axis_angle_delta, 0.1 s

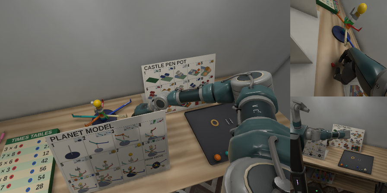R 493 -176 15, -5 3 -100, 64 77 -1, 9, tips 17 30 106, 18 64 108, 6 43 74, -10 40 66, -22 39 60. Base. Head -24 50. Camera 124 -36 706, 59 -26 -77, -41 -91 0

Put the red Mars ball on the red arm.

position: 0.0 0.0 0.0; gripper: 0.9; thumb: 0.0 0.0 0.0; index: 0.0 -0.1 0.0; middle: 0.0 0.0 0.0; ring: 0.0 0.0 0.0; little: 0.0 0.0 0.0
base: 0.0 0.0 0.0
